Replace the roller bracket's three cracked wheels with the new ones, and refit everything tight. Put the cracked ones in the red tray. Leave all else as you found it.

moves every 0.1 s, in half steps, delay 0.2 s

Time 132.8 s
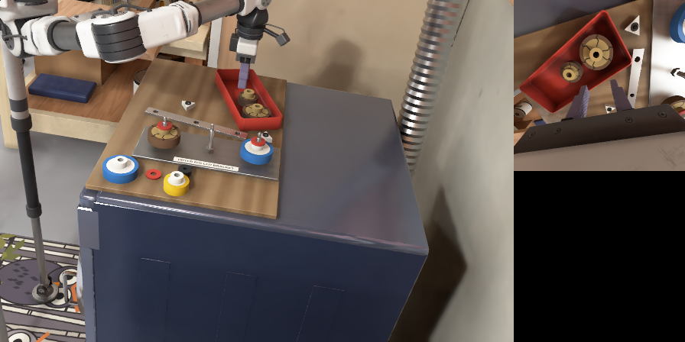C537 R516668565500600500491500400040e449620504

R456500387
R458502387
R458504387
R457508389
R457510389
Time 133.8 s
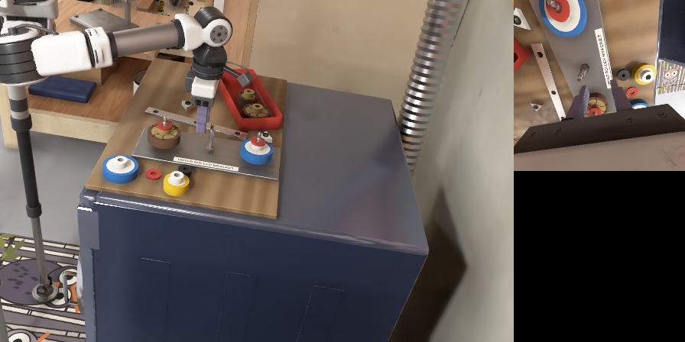C537 R495670508500600500491500400040e410626478

R469540417
R478544441
R489534470
R496518488
R500508498
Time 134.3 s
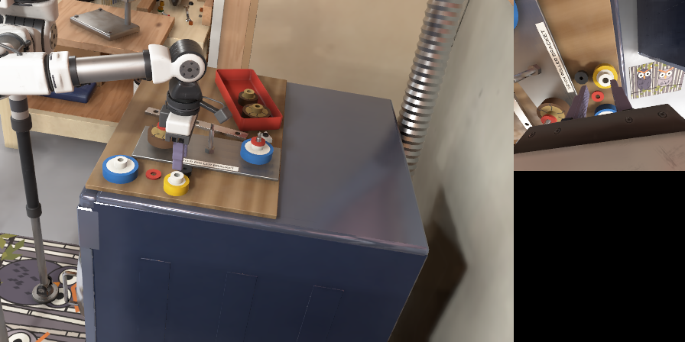C537 R486678485500600500491500400040e397633474

R500506500
hold
hold
hold
R500514500
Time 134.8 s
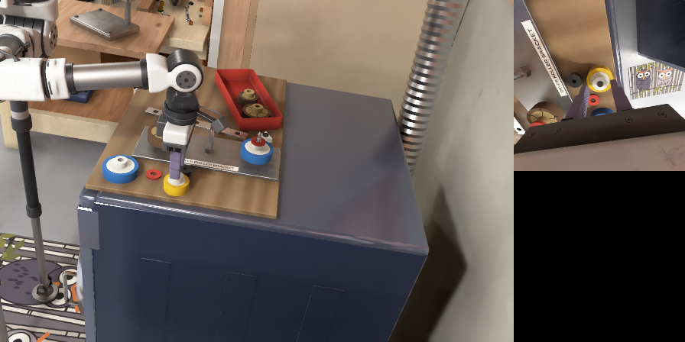C537 R486681484500600500491500400040e396635474

R500526500
R500532498
R502524500
R500514500
hold
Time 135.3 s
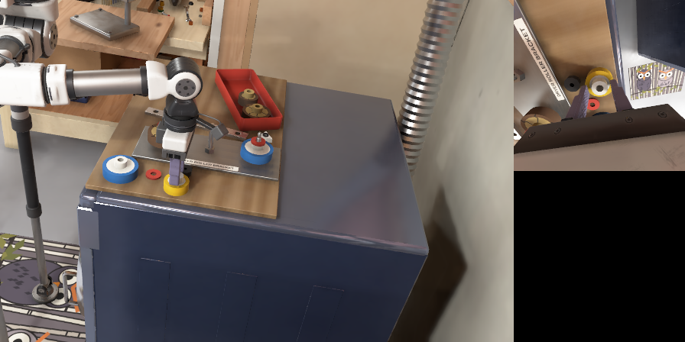C537 R486686483500600500491500400040e396637473

hold
R500500500500500500460
hold
hold
hold
hold
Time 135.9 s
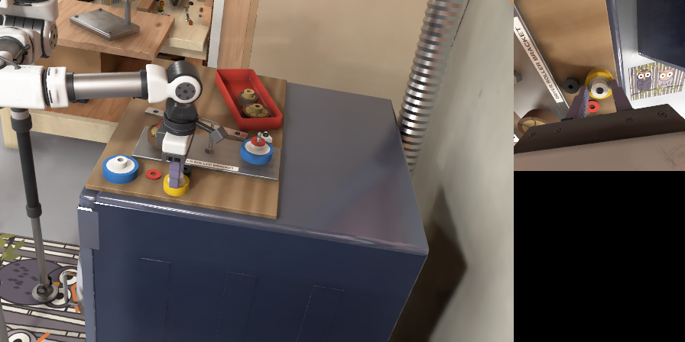C537 R486687484500600500491500400036e396637473

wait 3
R500480500
R502460502
R506444512
R511440526
R522440549
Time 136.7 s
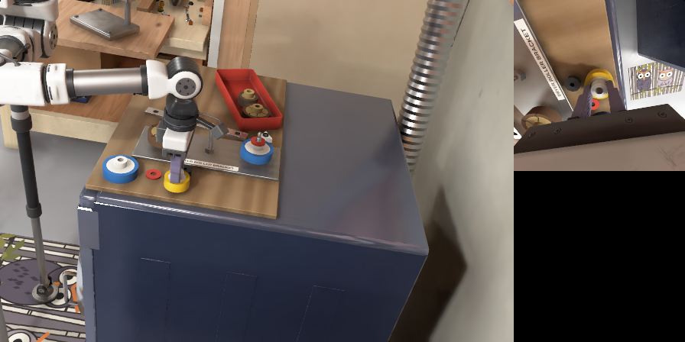C537 R486684484500600500491500400027e396636474

R532442571
R539448585
R541454591
R541460593
R539464589
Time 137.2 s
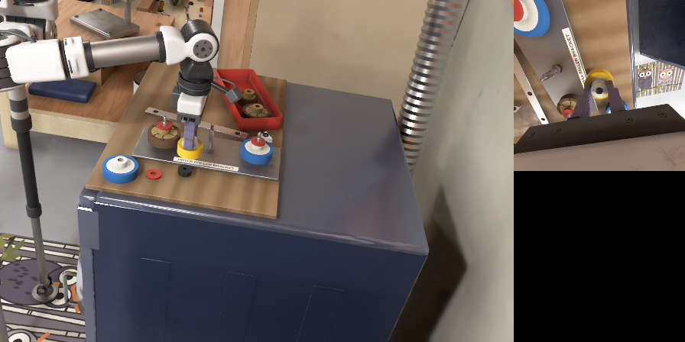C537 R492669497500600500491500400027e404627477

R534476577
R528492561
R517520535
R506540512
R500546500
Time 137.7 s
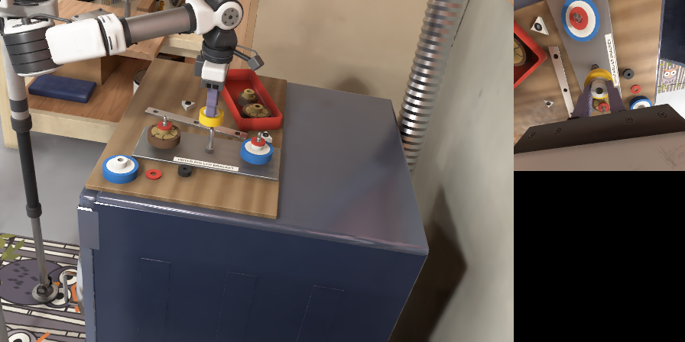C537 R501662518500600500491500400027e418621483

R500536500
R500520500
hold
hold
R500500500
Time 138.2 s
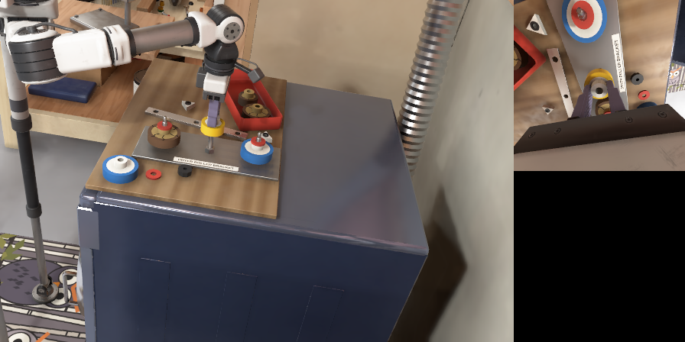C537 R501671519500600500491500400027e419625482

hold
R500506500
R500518500
R500534500
R500548500
R500548500
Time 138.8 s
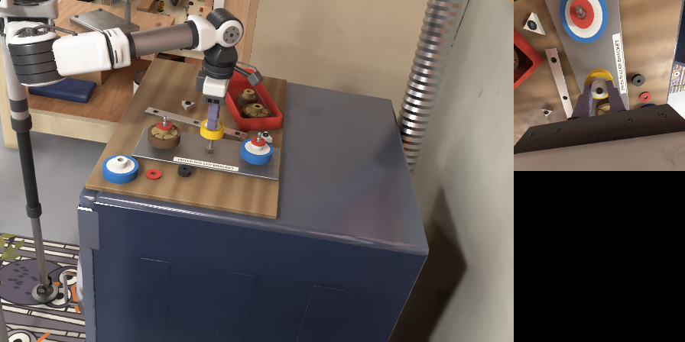C537 R501673519500600500491500400027e419626482

R500538500
R500522500500500500513
hold
hold
hold
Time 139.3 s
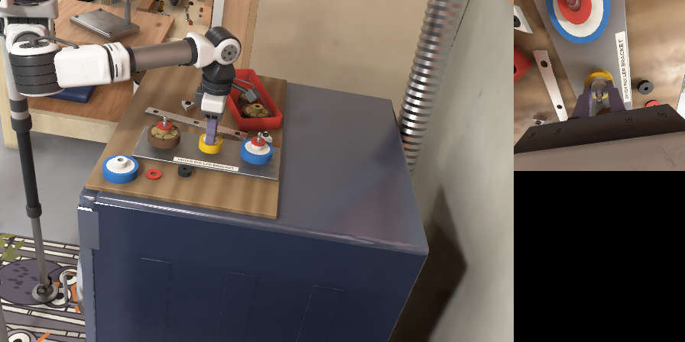C537 R501682519500600500491500400027e419630480

hold
hold
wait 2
R500480500
R500458500
R500434500
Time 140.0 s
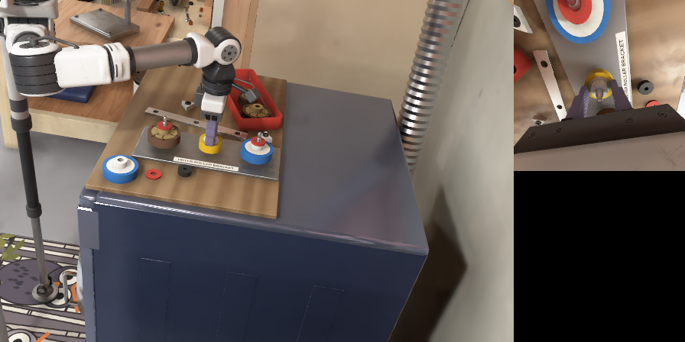C537 R501682519500600500491500400040e419630480

R498430498500500500505e500474508
R486448486
R469480471
R447510452
R432528440
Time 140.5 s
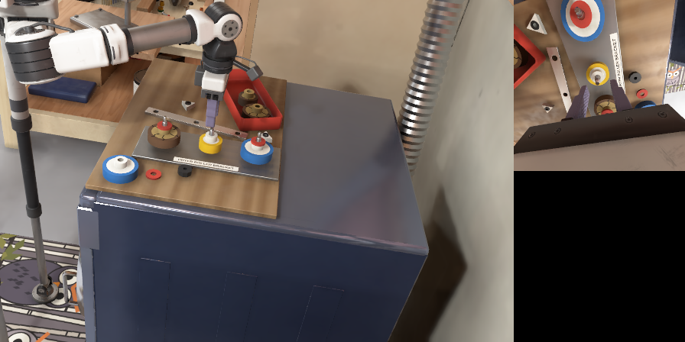C537 R500669518500600500491500400040e418625482

R424540432
R422544432
R426550434
R430554438
R446554450
